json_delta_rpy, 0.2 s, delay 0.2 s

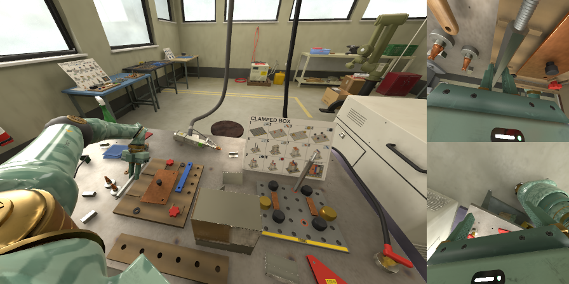R 267 -479 252, -1 0 -100, -91 42 1, 110. L 312 598 74, -52 -20 -83, 37 -93 0, 19. Base. Head 33 37. Camera 152 49 606, 67 44 -60, 55 -84 0

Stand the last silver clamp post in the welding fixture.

{"left": {"position": {"x": 0.4, "y": -0.5, "z": 48.3}, "grip": 0.08}}
